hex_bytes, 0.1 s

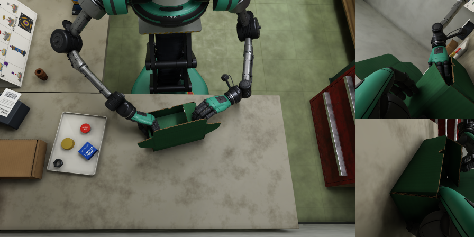R -88 1092 309, 15 74 -66, 98 0 22, 4, tips 16 41 123, 21 59 123, 4 60 124, -13 60 122, -27 61 109. L 122 1022 371, -55 67 -50, 69 70 18, 44, tips 15 -17 124, 20 -75 125, 4 -77 125, -13 -77 122, -28 -78 109. Base. Camera 1111, 3 94 34, 100 -3 0

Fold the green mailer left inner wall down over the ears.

800800800800800800FF88008008008008008008008008008008008008008008008167EC82D73C7E6864887800800800800800800800800800800800800800800800800800800
